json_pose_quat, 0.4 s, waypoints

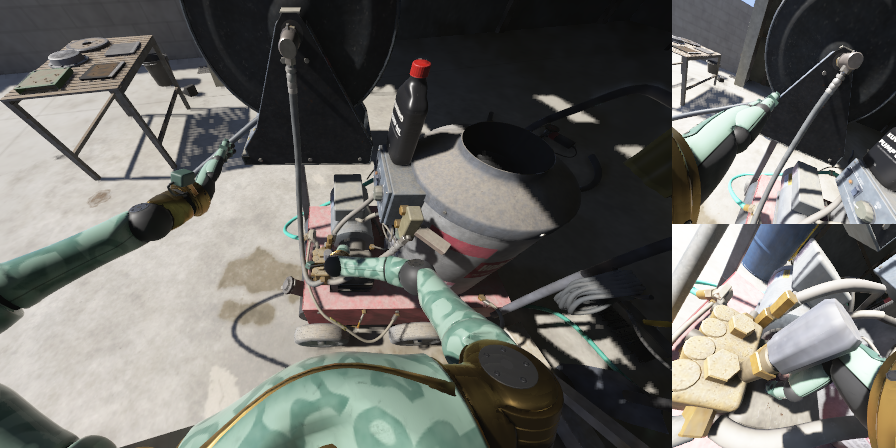R 455 -121 536, 0 -1 -100, 83 -56 0, 27, tips 12 19 104, 18 59 106, 3 59 105. L 520 64 933, 25 -91 -34, -97 -26 0, 24, tips 47 -87 62, 22 -120 81, 3 -129 86. Head -14 54. Camera 127 -16 1250, 56 -14 -82, -25 -97 0
{"right": {"position": [0.455, -0.121, 0.536], "rotation": [0.003, 0.883, 0.469, -0.001], "gripper": 0.027, "thumb": [0.012, 0.019, 0.104], "index": [0.018, 0.059, 0.106], "middle": [0.003, 0.059, 0.105]}, "left": {"position": [0.520, 0.064, 0.933], "rotation": [0.350, 0.650, -0.497, 0.457], "gripper": 0.024, "thumb": [0.047, -0.087, 0.062], "index": [0.022, -0.120, 0.081], "middle": [0.003, -0.129, 0.086]}, "head": [-0.249, 0.950]}

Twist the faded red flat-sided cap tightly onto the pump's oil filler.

{"right": {"position": [0.453, -0.121, 0.535], "rotation": [-0.001, 0.625, 0.781, -0.003], "gripper": 0.033, "thumb": [0.012, 0.017, 0.104], "index": [0.018, 0.062, 0.106], "middle": [0.004, 0.062, 0.105]}, "left": {"position": [0.521, 0.063, 0.932], "rotation": [0.350, 0.650, -0.497, 0.456], "thumb": [0.048, -0.087, 0.063], "middle": [0.004, -0.128, 0.087]}}
